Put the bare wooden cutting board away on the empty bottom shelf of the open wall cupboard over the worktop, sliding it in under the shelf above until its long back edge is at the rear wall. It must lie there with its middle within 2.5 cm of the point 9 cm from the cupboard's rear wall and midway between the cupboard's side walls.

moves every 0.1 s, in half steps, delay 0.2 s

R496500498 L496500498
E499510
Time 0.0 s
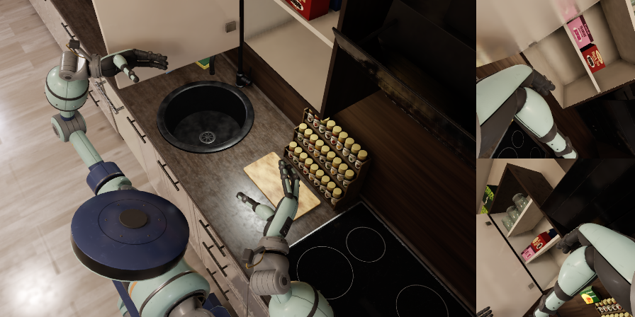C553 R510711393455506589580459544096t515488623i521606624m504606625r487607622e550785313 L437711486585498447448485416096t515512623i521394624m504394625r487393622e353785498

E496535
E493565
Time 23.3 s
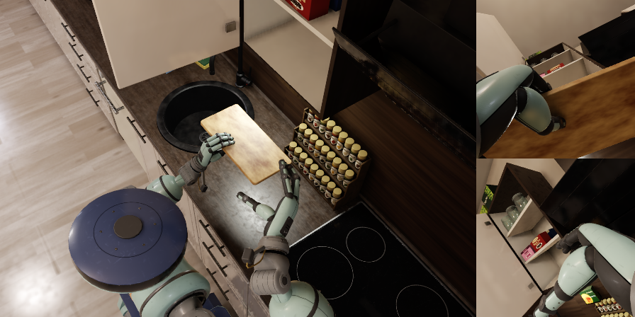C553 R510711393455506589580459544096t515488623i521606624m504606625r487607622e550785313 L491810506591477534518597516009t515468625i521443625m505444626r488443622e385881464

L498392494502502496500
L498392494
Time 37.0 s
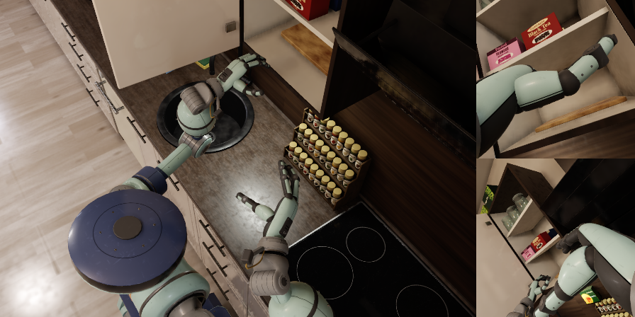C553 R510711393454506589580459544096t515488623i521606624m504606625r487607622e550785313 L513738508577550540466585460028t616460549i521417625m504417625r487417622e455811503

hold
hold
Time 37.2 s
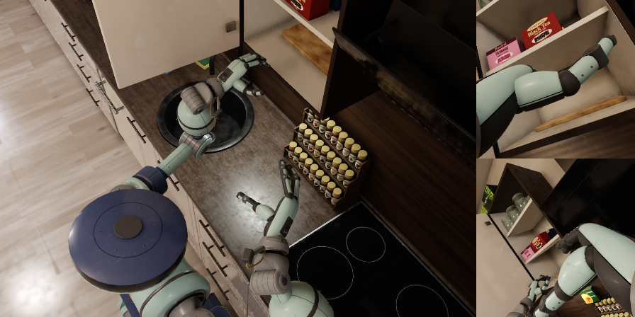C553 R510711393454506589580459544096t515488623i521606624m504606625r487607622e550785313 L513738508577550540466585460027t615459550i521417625m504417625r487417622e455811503

hold
hold
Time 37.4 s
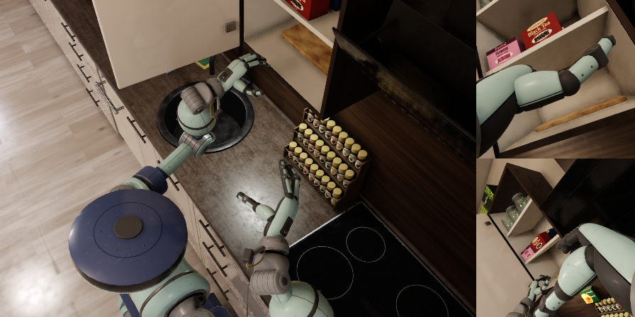C553 R510711393454506589580459544096t515488623i521606624m504606625r487607622e550785313 L513738508577550540466585460027t615459550i521417625m504417625r487417622e455811503

hold
hold
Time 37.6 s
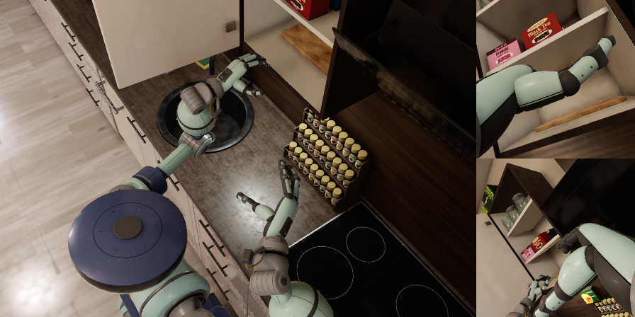C553 R510711393454506589580459544096t515488623i521606624m504606625r487607622e550785313 L513738508577550540466585460027t615459550i521417625m504417625r487417622e455811503

hold
Lt500500499
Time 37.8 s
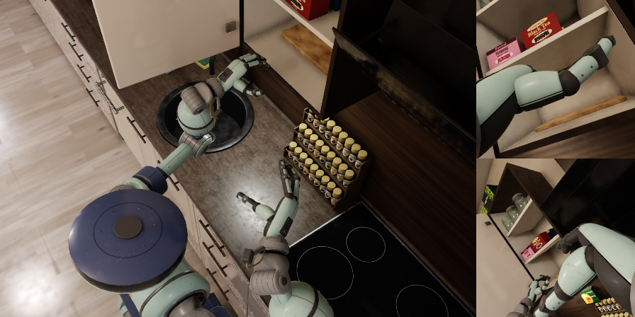C553 R510711393454506589580459544096t515488623i521606624m504606625r487607622e550785313 L513738508577550540466585460027t615459550i521417625m504417625r487417622e455811503

hold
hold
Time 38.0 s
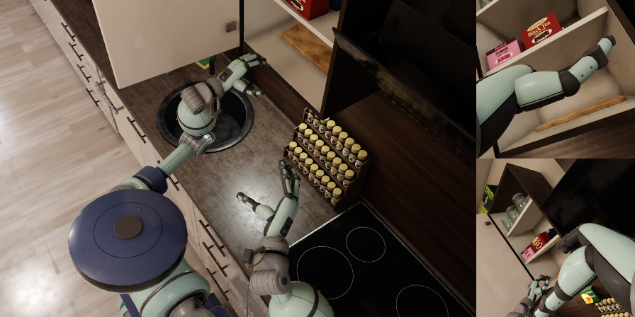C553 R510711393454506589580459544096t515488623i521606624m504606625r487607622e550785313 L513738508577550540466585460027t615459550i521417625m504417625r487417622e455811503

hold
Lt500500501
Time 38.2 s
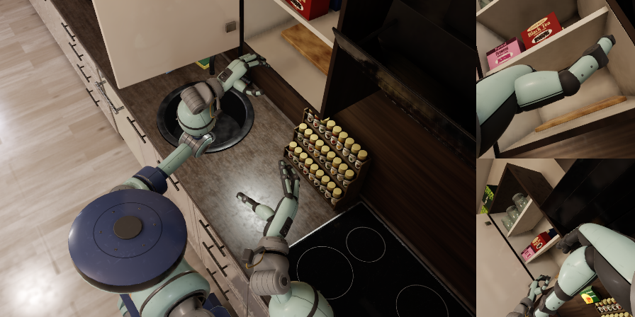C553 R510711393454506589580459544096t515488623i521606624m504606625r487607622e550785313 L513738508577550540466585460027t615459550i521417625m504417625r487417622e455811503

hold
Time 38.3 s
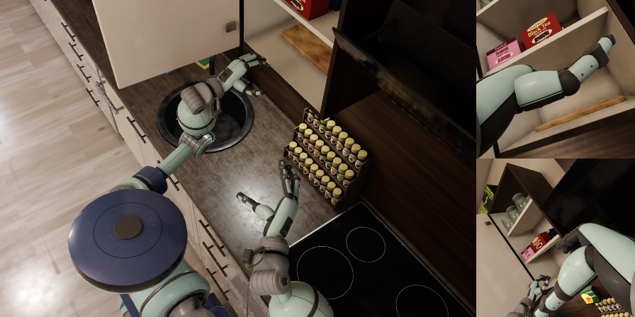C553 R510711393454506589580459544096t515488623i521606624m504606625r487607622e550785313 L513738508577550540466585460027t615459549i521417625m504417625r487417622e455811503

hold
hold
hold
Lt501500499
Lt500500499
hold
hold
Lt500500501
hold
Lt500499500
Lt500500499
hold
hold
Lt500501501
hold
hold
hold
hold
hold
Lt500499499
hold
hold
hold
Lt500501501
hold
Lt500500499
Lt500499499
hold
hold
Lt500501501
Lt500501501
hold
Lt500500499
Lt500499500
Lt500500501
hold
Lt500500499
hold
Lt500500499
Lt500500501
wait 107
done
